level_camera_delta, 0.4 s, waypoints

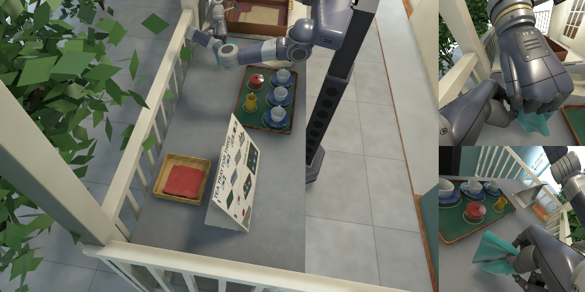R 19 1077 1450, 0 100 0, 14 0 -99, 0, tips 16 40 123, 17 56 124, 7 45 63, -10 43 56, -22 42 51. L -31 1101 1460, 50 87 4, 8 0 -100, 0, tips 16 -39 123, 16 -54 124, 7 -45 62, -10 -43 56, -22 -42 51. Base. Camera 1270, 0 82 57, 100 0 0

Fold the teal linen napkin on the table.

R500500500500500500501t500505498i501495498m500500500r500500500l501499500 L496493495500500500501t500494498i501506498m500501501r500500499l500500500 B500500499
